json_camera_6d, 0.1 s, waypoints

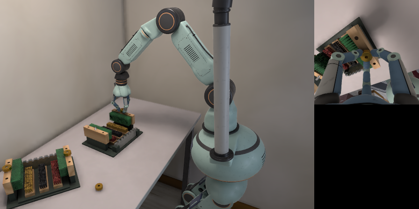R -190 27 1286, -2 90 43, 100 3 -1, 22, tips 0 -19 145, 16 10 145, -16 9 145. Base. Camera 714, 2 -90 -44
{"arm": {"position": [-0.190, 0.027, 1.286], "rotation": [0.018, -0.434, 0.901, 1.000, 0.029, -0.006], "gripper": 0.022, "thumb": [0.000, -0.019, 0.145], "index": [0.016, 0.010, 0.145], "middle": [-0.016, 0.009, 0.145]}, "base": [0.000, 0.000, 0.000]}

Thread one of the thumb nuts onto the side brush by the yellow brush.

{"arm": {"position": [-0.190, 0.027, 1.287], "rotation": [0.211, -0.422, 0.882, 0.977, 0.112, -0.180], "gripper": 0.021, "thumb": [0.000, 0.012, 0.125], "index": [-0.017, -0.015, 0.115], "middle": [0.016, -0.014, 0.117]}, "base": [0.000, -0.001, 0.000]}
